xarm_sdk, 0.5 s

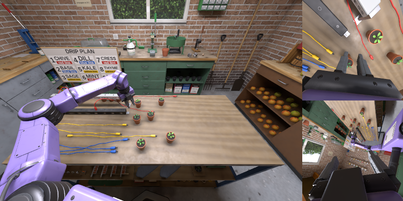R 311 -367 561, 37 78 -51, -89 14 -44, 94. L 575 288 117, 7 -14 -99, 77 -62 14, 30. Base. Head 15 42. Camera 131 22 605, 72 19 -67, 26 -97 0
right.set_servo_cartesian([311.2, -366.7, 561.2, -139.3, 48.0, -66.5])
right.set_gripper_position(850)
left.set_servo_cartesian([575.1, 287.6, 117.4, 171.9, 3.4, 50.7])
left.set_gripper_position(268)
base.move(0.0, 0.0, 0.0)
head.move(15.1, 42.1)

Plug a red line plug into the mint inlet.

right.set_servo_cartesian([311.0, -366.8, 561.2, -139.2, 48.1, -66.4])
left.set_servo_cartesian([635.0, 174.9, 100.7, 178.6, 12.0, 84.5])
base.move(0.2, 0.0, 0.0)
